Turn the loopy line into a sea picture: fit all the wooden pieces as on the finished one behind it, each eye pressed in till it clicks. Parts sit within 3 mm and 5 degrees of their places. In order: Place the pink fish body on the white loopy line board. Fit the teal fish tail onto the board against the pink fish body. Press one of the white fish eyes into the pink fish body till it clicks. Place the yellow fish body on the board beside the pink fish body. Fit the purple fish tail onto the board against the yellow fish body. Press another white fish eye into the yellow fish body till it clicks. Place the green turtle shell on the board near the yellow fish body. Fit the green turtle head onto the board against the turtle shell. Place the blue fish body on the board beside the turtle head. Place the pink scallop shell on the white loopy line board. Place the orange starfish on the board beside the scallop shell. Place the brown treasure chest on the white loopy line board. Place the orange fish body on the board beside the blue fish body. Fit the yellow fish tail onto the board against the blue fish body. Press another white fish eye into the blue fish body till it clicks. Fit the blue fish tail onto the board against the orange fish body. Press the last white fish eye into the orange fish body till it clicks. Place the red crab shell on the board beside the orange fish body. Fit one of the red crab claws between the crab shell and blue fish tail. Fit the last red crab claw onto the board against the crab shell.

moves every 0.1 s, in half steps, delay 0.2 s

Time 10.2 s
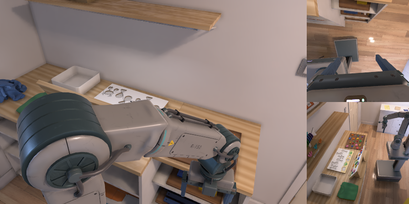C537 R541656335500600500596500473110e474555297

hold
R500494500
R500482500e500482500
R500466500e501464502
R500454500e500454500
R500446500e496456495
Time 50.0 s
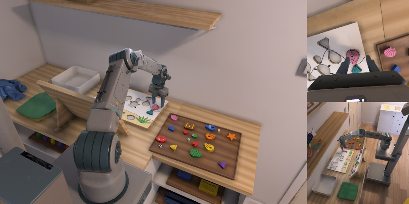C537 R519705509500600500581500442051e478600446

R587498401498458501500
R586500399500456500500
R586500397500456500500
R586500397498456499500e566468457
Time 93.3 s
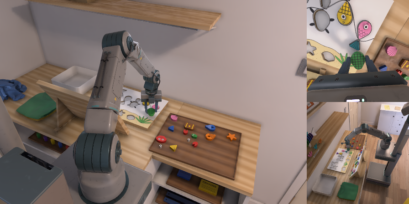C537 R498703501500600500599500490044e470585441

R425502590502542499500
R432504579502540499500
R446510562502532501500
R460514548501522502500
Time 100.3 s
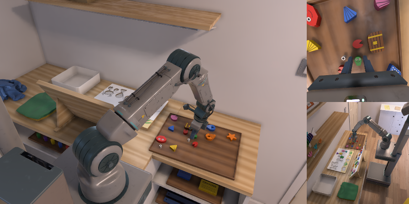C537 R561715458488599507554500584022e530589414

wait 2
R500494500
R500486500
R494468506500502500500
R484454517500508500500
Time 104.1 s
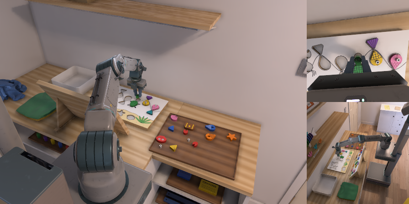C537 R485706537506599512588500452021e462616451

R500520500
R499514498
R500512500
R500510500
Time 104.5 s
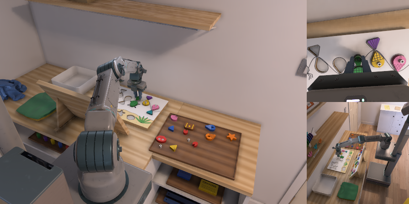C537 R485711537506599512587500451021e462619451

R500510500
hold
hold
R499502498500500500529
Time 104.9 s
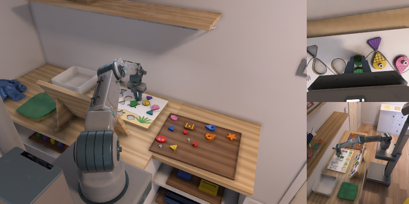C537 R485713537506599512587500451021e462620451

hold
R500502500
R500502500
hold
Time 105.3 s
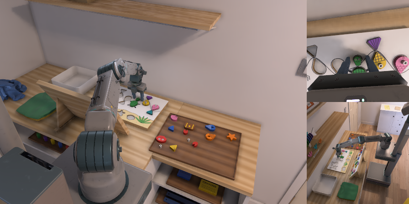C537 R485713537506599512587500451050e462620451

R500496500
R502490499
R504474499e489484497
R509464495500504500500e488474495
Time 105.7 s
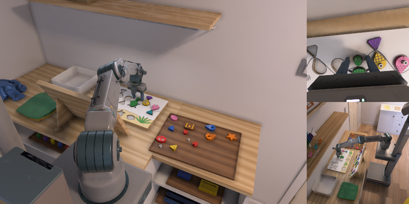C537 R485712537506599512587500451050e462619451

R530464482502512499500e498456494
R559474466501518498500
R587484451501526498500
R603492442502534499500
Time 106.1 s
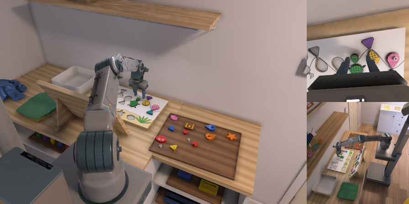C537 R494705532509599512582500443050e462611450

R612498437502536499500
R614498434502536499500
R614498434499538498500
R614500434499538498500e538488493
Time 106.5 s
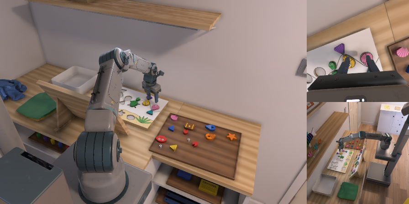C537 R514705520511599511567501426050e469602448

R612500435501536498500e540492494
R612500435501536498500e546494492
R614498434501536498500e552500493
R614500434499536498500e553504490
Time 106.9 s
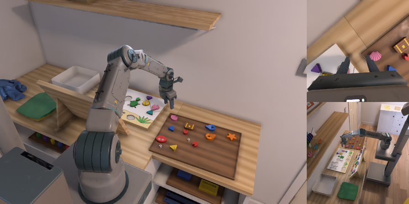C537 R538705506515598508545500410050e478600446

R612500435499536498500e553510490
R612498435501536498500e558514491
R611500433501536498500
R609502433499536498500
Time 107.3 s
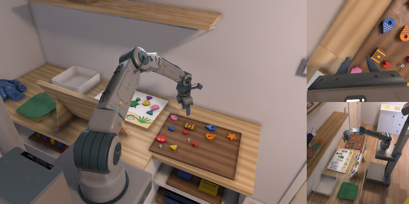C537 R562704491518598504519500402050e490602444

R601504440499532498500
R590508446499528498500
R569514458501522498500
R550516470501516498500
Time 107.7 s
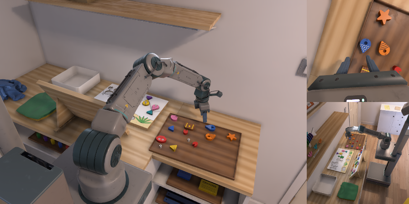C537 R583705478520598499495500400050e504607441

R528512483499510498500
R514506492
hold
R500500500
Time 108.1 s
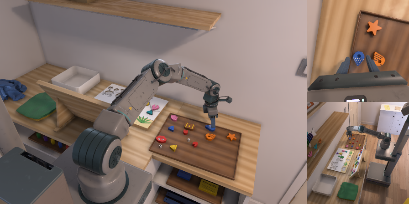C537 R590708474521598497487500401050e509611439

hold
R500500500
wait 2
R499510498500502500500
R497520497
R497526497
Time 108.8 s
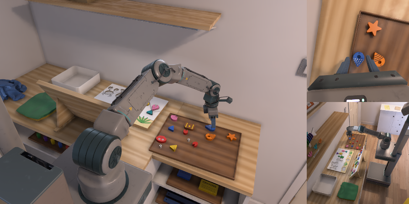C537 R590710473521598497486500401050e509612439

R499526498
R499522498
R500514500
R500504500
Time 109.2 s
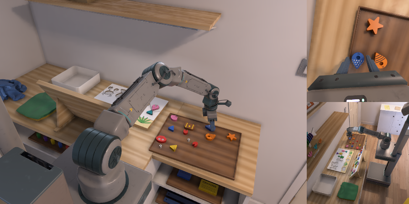C537 R590714473521598497486500401050e509615439

hold
hold
R500500500500500500460
R500500500500500500460
R500500500500500500460
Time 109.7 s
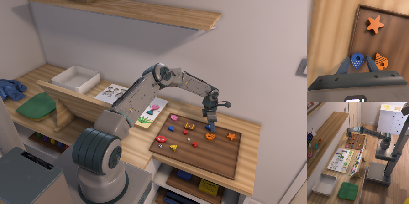C537 R590715473521598497486500401050e509615439

hold
R500496500
R500490500
R497478503
R487462506500496500500
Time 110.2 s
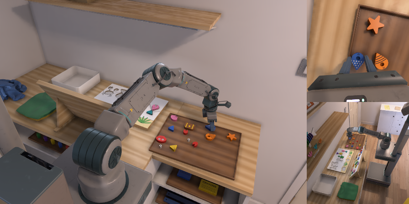C537 R590714473521598497486500401040e509615439

R462452520500488500500e463456509
R430452538500478500500e440450516
R404464554500470500500
R386478564500466500500
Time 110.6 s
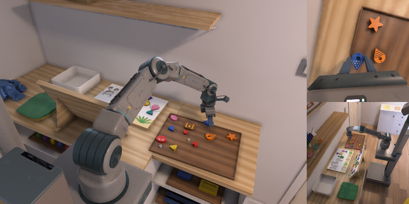C537 R580704479521598500497500400040e502606441

R380490568498464501500
R377498569498462501500
R377500569500462500500
R377500569501462502500e430488509
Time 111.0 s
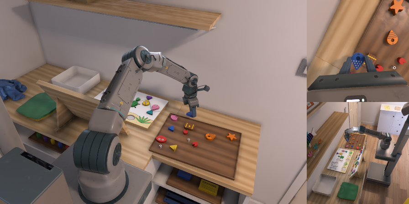C537 R558702492521598504521500402040e486598444

R379500568501462502500
R379502568500462500500
R377500569500462500500
R377498569500462500500
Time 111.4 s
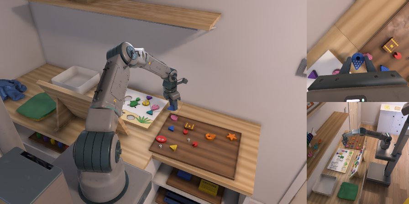C537 R532702506518598510547500412040e472597446

R377500569500462500500
R377500569500462500500
R376500567501462502500
R376500567501462502500
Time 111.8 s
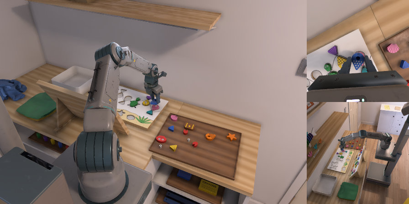C537 R502702523515598515573500431040e461599447

R383502563500464500500e459542508
R389504561500466500500
R404508550500470500500
R428512538502478501500
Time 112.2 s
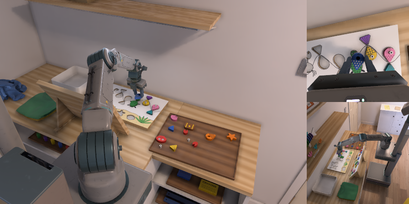C537 R478703537510598518588500452040e453607449

R453514525502486501500
R473512514500492500500
R490508507500496500500
R499504502
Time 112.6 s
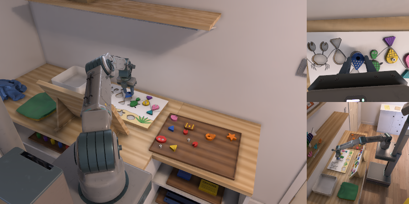C537 R469705542508598519592500461040e452615450

hold
hold
hold
hold
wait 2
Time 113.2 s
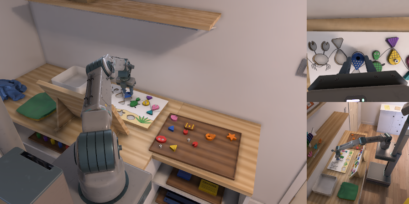C537 R469706542508598519592500461040e452615450

R499510498
R499520498500498500500
R499524498
R502520499
R501516498
R500512500
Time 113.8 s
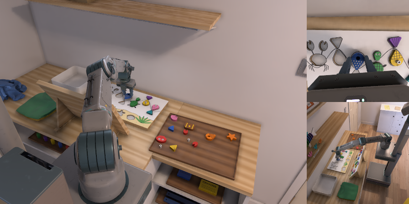C537 R469710542508598519592500462040e452618450

R500512500
R501514502
R501514502
hold
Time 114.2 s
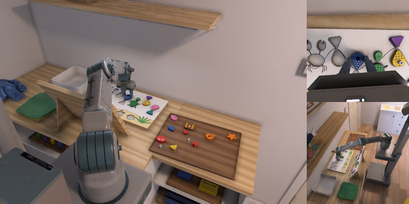C537 R469711541508598520592500462040e452619450

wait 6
R501504502
R500496500
hold
R500496500500502500500
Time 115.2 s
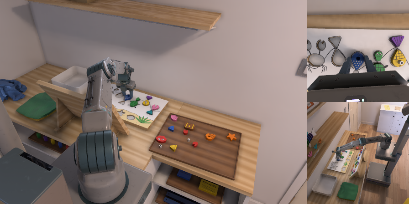C537 R469711541508598519592500462040e452618450

R500500500
R500504500
R500506500
R500508500
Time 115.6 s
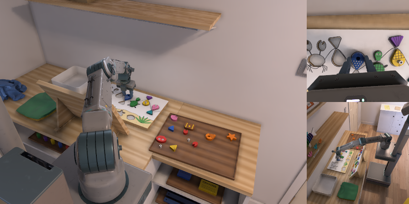C537 R469711541508598519592500461040e452618450

R500512500
R500514500
hold
hold
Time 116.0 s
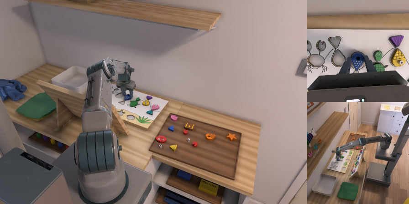C537 R469711541508598520592500461040e452619450

R500500500
R500486500
R500472500
R499468498
R500480500
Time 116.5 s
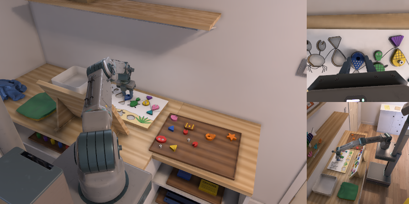C537 R469709541508598519592500461040e452616450

hold
hold
hold
hold
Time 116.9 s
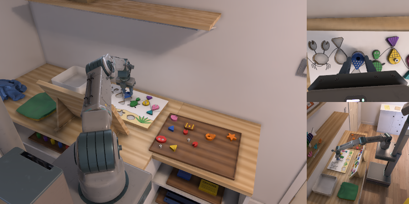C537 R469706541508598519592500461040e452615450

R500500500498500501500
R499500498496500501500
R502500499492500502500
R501500498491500505500
R502502499493500504500
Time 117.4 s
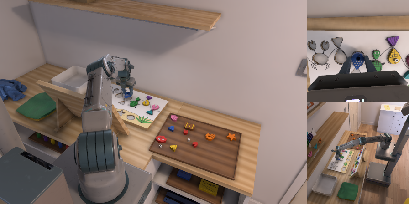C537 R469706541507598516592500461040e453617450

hold
R499500498498500501500
hold
hold
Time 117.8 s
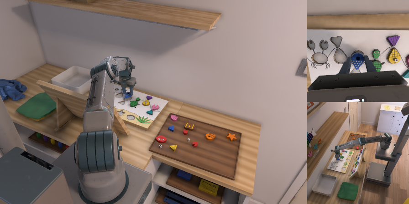C537 R469706541505599513592500461040e456620451

hold
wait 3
R501510502500498500500
R501520502
R501524502
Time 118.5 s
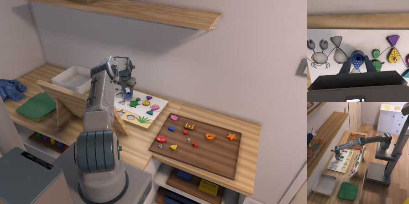C537 R469707541505599513592500462040e456621451

R501516502
R500514500
R500512500
R500510500
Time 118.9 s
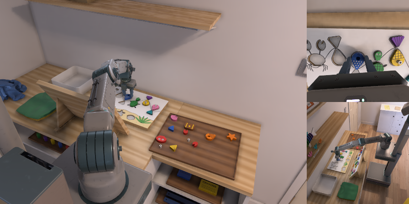C537 R469711541505599513592500462040e457624451

R500512500
R501514502
R501512502
hold
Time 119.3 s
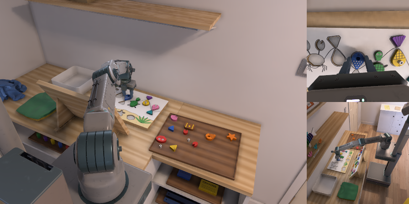C537 R469711541505599513592500462040e457625451

hold
hold
hold
hold
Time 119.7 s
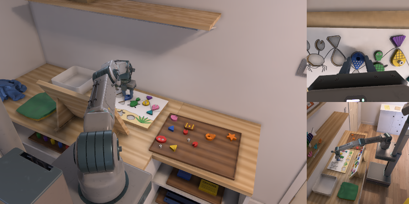C537 R469711541505599513592500462040e457625451

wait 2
R501504502
R501498502
R501496502500502500500
hold
R501498502
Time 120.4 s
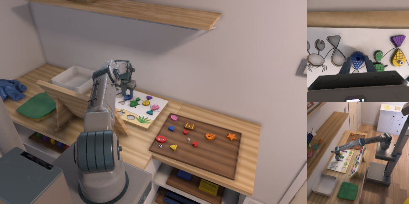C537 R469711541505599512592500461040e457625451

R500502500
R499506498
R499510498
R500512500
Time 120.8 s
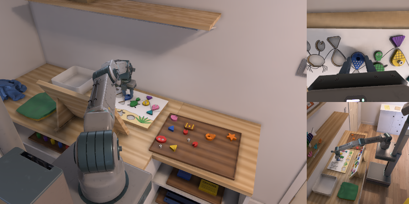C537 R469711542505599513592500461040e457625451

R500516500
hold
hold
R499510498
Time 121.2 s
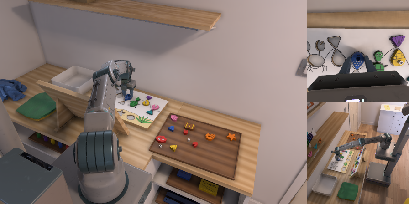C537 R469711542505599513592500461040e457625451

R499506496
hold
R501504498
R504502499
R504502501
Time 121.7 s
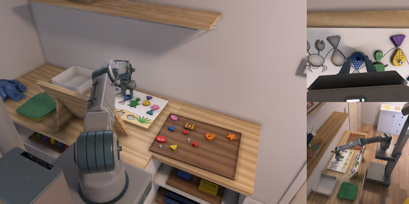C537 R469711541505599513592500461040e456624451

R503500503
R502500506
R499500504
R497500505
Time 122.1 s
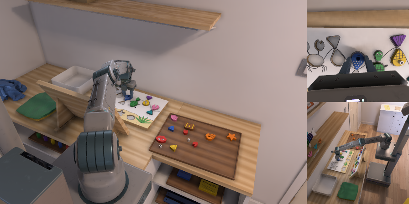C537 R469711541505599512592500461040e457626451

R495500504
R496500501
R498500499
hold
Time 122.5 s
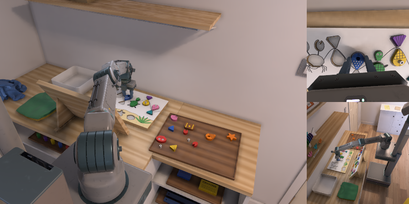C537 R469711541505599512592500461040e457626451

R500504500
R502506501
R502508501
hold
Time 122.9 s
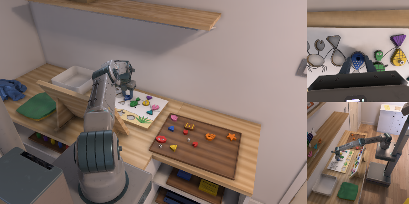C537 R469712541505599512592500461040e457625451

R502506499
hold
hold
R500506500499500498510
hold
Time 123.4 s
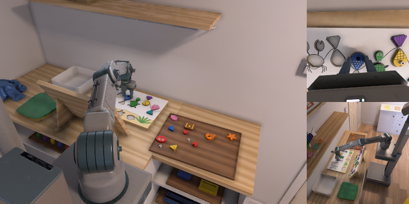C537 R469712541505599513592500461040e457625451

hold
hold
R502496499
R500488500
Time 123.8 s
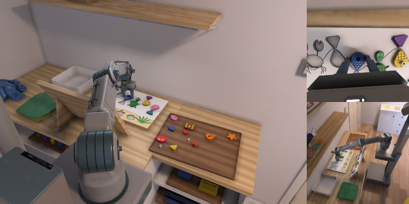C537 R469713541506599512592500461050e457626451

R500480500
R500474500
R502478499
hold
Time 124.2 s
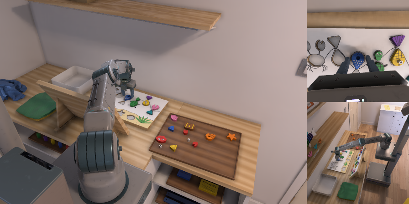C537 R469709541506599512592500461050e456623451

R500498500
hold
hold
hold
